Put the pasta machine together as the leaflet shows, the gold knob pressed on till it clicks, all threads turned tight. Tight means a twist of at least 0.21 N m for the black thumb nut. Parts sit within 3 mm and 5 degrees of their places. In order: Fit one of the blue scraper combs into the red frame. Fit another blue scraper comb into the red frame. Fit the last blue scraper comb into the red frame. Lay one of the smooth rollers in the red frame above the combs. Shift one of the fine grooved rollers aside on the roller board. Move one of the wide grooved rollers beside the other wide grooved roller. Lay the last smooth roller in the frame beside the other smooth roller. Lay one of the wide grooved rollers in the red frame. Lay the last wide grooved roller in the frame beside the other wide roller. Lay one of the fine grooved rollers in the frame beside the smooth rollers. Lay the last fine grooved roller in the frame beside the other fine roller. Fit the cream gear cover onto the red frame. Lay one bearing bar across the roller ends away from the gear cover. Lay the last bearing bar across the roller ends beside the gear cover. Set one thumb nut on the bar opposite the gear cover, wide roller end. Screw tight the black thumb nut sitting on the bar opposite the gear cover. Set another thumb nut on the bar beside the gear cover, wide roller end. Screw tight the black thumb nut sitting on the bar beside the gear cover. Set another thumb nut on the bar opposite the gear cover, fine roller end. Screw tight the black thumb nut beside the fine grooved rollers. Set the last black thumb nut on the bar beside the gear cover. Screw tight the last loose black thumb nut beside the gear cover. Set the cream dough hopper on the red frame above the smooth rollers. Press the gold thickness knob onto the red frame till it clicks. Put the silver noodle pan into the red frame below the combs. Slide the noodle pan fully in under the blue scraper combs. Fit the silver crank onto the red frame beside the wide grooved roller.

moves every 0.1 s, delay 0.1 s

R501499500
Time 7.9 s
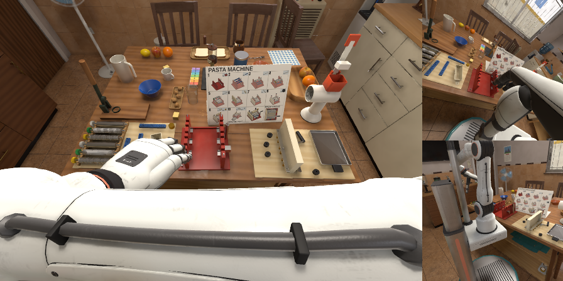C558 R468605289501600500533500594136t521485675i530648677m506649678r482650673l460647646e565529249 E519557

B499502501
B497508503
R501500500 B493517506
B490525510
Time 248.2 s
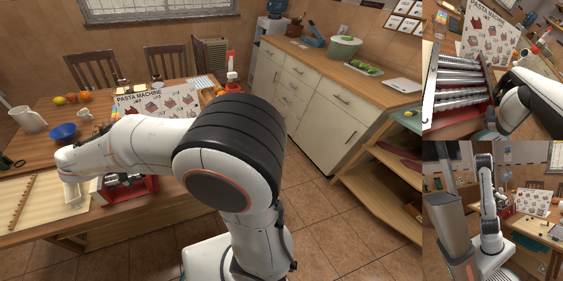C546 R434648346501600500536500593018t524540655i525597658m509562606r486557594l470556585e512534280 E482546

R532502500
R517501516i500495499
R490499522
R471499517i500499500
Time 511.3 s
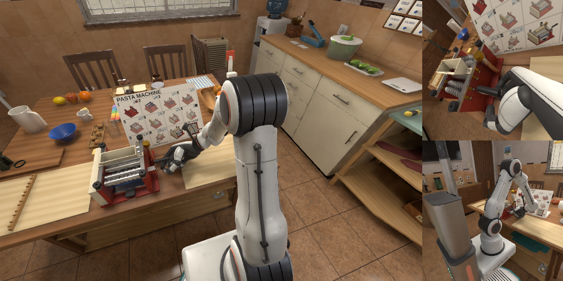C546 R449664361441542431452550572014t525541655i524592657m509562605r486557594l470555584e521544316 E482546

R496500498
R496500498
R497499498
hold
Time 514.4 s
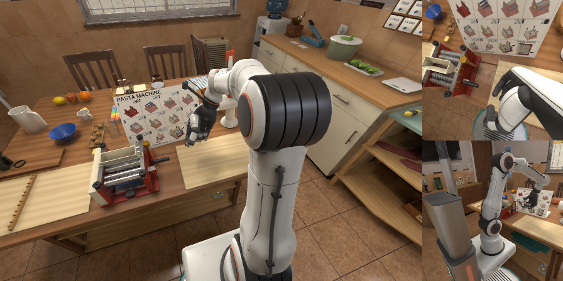C546 R478634372469561427475569568014t525541655i525592657m509562605r486557594l470555584e526536301 E482546

hold
hold
hold
hold
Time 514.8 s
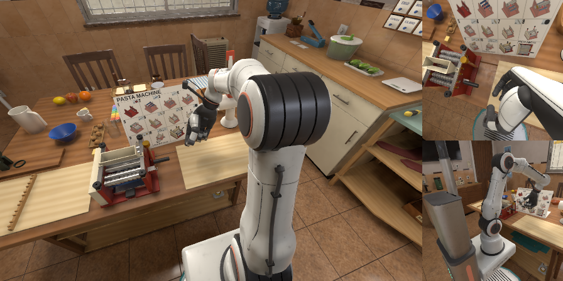C546 R478634372469560427474569568014t525541655i525592657m509562605r486557594l470555584e526536301 E482546

hold
hold
hold
hold
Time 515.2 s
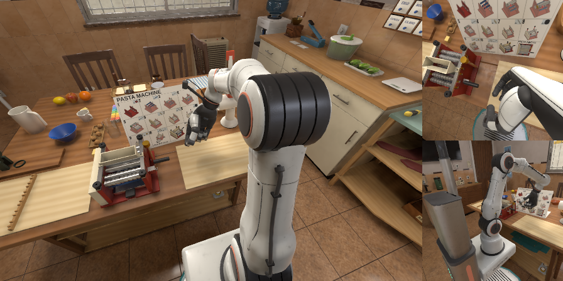C546 R478634372469560426474569568014t525541655i525592657m509562605r486557594l470555584e526536301 E482546

done
